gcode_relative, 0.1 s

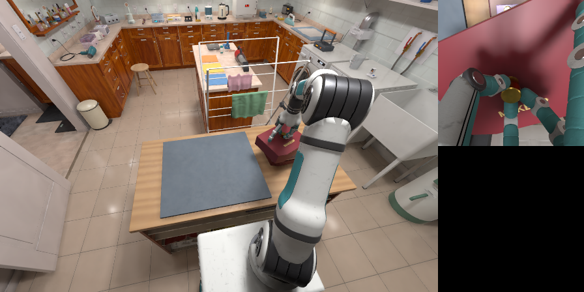R 569 -284 216, -1 0 -100, -81 -59 1, 18, tips 0 -15 146, 99 -33 140, 10 14 146, -11 15 146, -89 -29 145. Base. Camera 20 170 839, 64 -12 -76, -19 -98 0

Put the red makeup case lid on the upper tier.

G91 G1 X9.4 Y-17.8 Z-3.0 A-0.1 B-0.1 C-4.9 S3.2
